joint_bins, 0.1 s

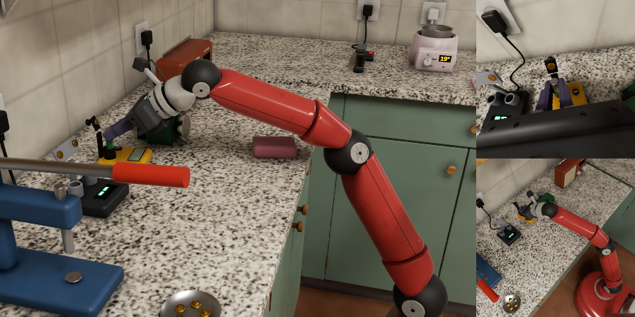R joints 17 28 55 48 -40 58 17, 728 111 981, 83 13 -55, 15 -99 0, 13. Torso joints 178. Camera 239 988 1415, 22 -87 -45, -97 -25 2

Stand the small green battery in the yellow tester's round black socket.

129 127 128 131 128 126 129 0 128
